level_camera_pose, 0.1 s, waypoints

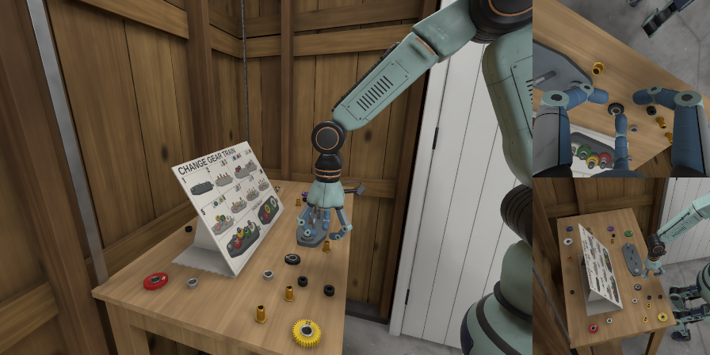R 142 327 567, 0 100 0, -35 -1 -94, 37, tips 0 -28 132, 22 13 132, -22 13 132. Base. Camera 404, -1 29 96, 100 2 0
R535582392500600500465499406037t500500500i500500500m500500500 B500500500

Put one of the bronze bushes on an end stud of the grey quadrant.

R539582399499600500459499409039i502501501m498501501
